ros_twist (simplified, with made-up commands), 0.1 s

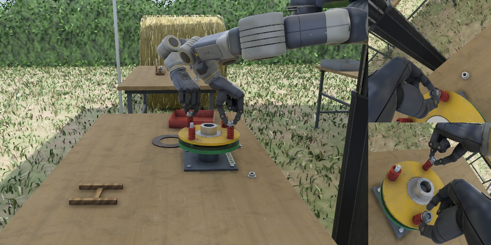R 499 -60 158, 0 0 -100, -51 86 0, 14, tips 15 26 124, 15 68 126, 7 43 74, -10 40 66, -21 39 59. L 383 60 158, -1 -1 -100, 100 -10 -1, 4, tips 17 -34 123, 15 -61 125, 7 -45 63, -11 -43 56, -22 -42 51. Base. Camera 552 992 424, -3 -96 -28, -100 3 -1

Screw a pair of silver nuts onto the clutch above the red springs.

right_twist: {linear: {x: 0.002, y: -0.002, z: 0.003}, angular: {x: 0.03, y: 0.03, z: 1.78}}
right_gripper: {position: 0.014}
right_thumb: {thumb_x: 0.000, thumb_y: 0.000, thumb_z: 0.000}
right_index: {index_x: 0.000, index_y: 0.000, index_z: 0.000}
right_middle: {middle_x: 0.000, middle_y: 0.000, middle_z: 0.000}
right_ring: {ring_x: 0.000, ring_y: 0.000, ring_z: 0.000}
right_little: {little_x: 0.000, little_y: 0.000, little_z: 0.000}
left_twist: {linear: {x: -0.001, y: 0.010, z: 0.001}, angular: {x: 0.07, y: -0.01, z: -0.08}}
left_gripper: {position: 0.000}
left_thumb: {thumb_x: 0.000, thumb_y: 0.000, thumb_z: 0.000}
left_index: {index_x: 0.000, index_y: 0.000, index_z: 0.000}
left_middle: {middle_x: 0.000, middle_y: 0.000, middle_z: 0.000}
left_ring: {ring_x: 0.000, ring_y: 0.000, ring_z: 0.000}
left_little: {little_x: 0.000, little_y: 0.000, little_z: 0.000}
cmd_vel: {linear: {x: 0.000, y: 0.000}, angular: {z: 0.00}}
